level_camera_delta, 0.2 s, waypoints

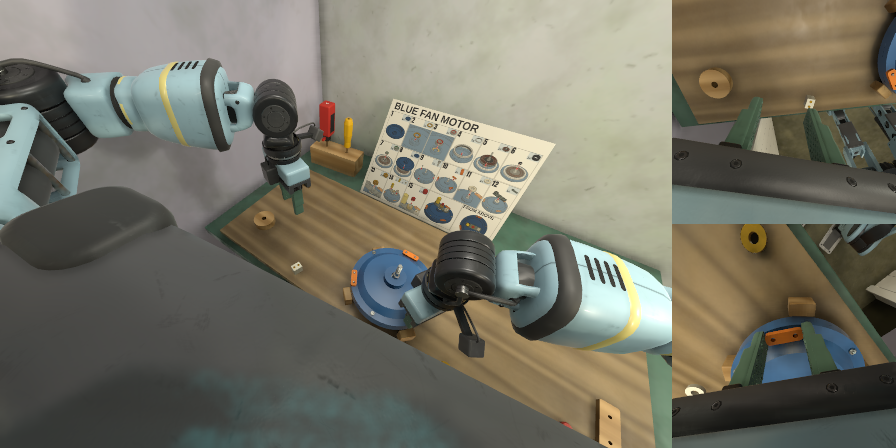R 167 490 166, -2 100 1, -91 -1 -41, 39. L -99 388 391, -1 100 -1, 56 0 -83, 47. Base. Camera 576, 0 77 64, 100 0 0

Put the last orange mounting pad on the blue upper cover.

R500510500500500500496 L500500500 B500500500
